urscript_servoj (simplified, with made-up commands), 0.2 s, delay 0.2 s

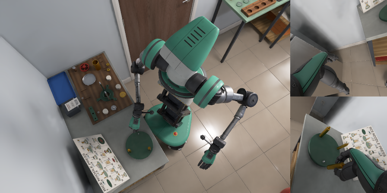R joints 6 28 -40 116 7 -66 10, 395 -72 121, 12 -18 -98, 82 58 -1, 13, tips 16 35 123, 23 63 125, 7 62 124, -10 43 56, -22 42 51. L joints -61 34 34 126 41 -41 10, 236 443 118, -1 0 -100, -98 -17 1, 96, tips 15 12 123, 21 -106 124, 4 -106 125, -13 -107 122, -28 -104 102. Torso joints 439. Base. Camera 565 290 1609, -25 -30 -92, -67 74 -5
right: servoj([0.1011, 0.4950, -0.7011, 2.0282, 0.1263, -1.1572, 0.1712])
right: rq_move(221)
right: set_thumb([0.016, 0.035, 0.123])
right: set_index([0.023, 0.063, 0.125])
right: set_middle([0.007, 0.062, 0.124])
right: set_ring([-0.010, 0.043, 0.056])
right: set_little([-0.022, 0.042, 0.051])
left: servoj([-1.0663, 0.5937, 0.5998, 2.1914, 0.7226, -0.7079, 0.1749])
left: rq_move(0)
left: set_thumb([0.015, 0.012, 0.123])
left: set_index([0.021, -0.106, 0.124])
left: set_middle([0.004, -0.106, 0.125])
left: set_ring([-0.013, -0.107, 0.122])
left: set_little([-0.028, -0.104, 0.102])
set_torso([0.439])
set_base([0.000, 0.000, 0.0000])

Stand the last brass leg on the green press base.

right: servoj([0.0928, 0.5055, -0.6954, 2.0394, 0.1302, -1.1517, 0.1724])
right: rq_move(255)
right: set_thumb([0.017, 0.047, 0.119])
right: set_index([0.022, 0.057, 0.123])
right: set_middle([0.006, 0.057, 0.122])
right: set_ring([-0.010, 0.044, 0.056])
right: set_little([-0.021, 0.042, 0.051])
left: servoj([-1.0714, 0.5837, 0.6008, 2.2050, 0.7107, -0.7107, 0.1787])
set_base([0.015, 0.028, 0.0286])
